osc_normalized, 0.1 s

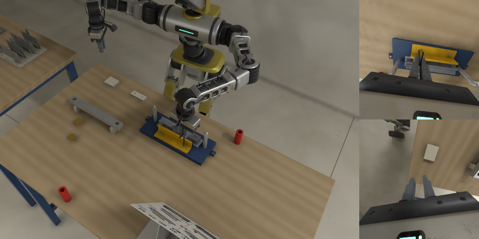R 299 -361 172, 0 0 -100, 94 34 0, 20. L 561 204 119, 0 0 -100, -19 -98 0, 4. Base. Camera 1251 502 1119, -58 -27 -77, -43 90 1

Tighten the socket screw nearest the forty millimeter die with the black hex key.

[0.000, 0.000, 0.000, 0.000, 0.000, 0.000, 0.63, 0.000, 0.000, 0.000, -0.002, 0.000, 0.323, 0.99, 0.000, 0.000, 0.000]
